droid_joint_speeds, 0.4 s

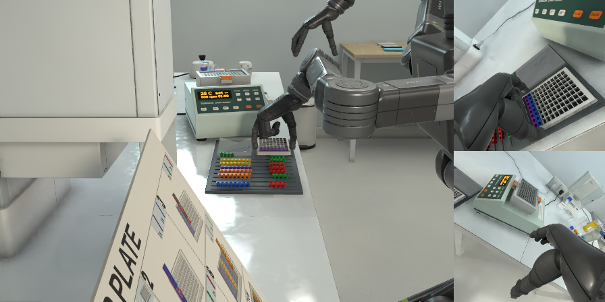R joints 41 131 -8 130 117 -56 31, 344 -343 1059, 0 0 -100, 100 0 0, 96, tips 15 -12 123, 21 106 124, 4 106 125, -13 107 122, -28 104 102. L joints 98 26 -85 116 54 -93 87, 482 26 882, -1 -1 -100, -100 2 1, 52, tips 15 -1 124, 15 -92 125, 6 -44 69, -10 -41 61, -22 -40 56. Torso joints 186. Base. Camera 538 1297 1280, 5 -95 -31, -100 -4 -1

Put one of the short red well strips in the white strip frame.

[0.00, 0.00, 0.00, 0.00, 0.00, 0.00, 0.00, 0.00, 0.000, 0.000, 0.000, 0.000, 0.000, 0.000, 0.000, 0.000, 0.000, 0.000, 0.000, 0.000, 0.000, 0.000, 0.000, 0.01, -0.01, 0.01, -0.01, 0.01, -0.01, -0.01, 0.43, 0.000, 0.000, 0.000, 0.000, 0.002, 0.000, 0.000, 0.000, 0.008, 0.000, 0.003, 0.006, -0.001, 0.000, 0.003, 0.000, 0.000, 0.000, 0.000]
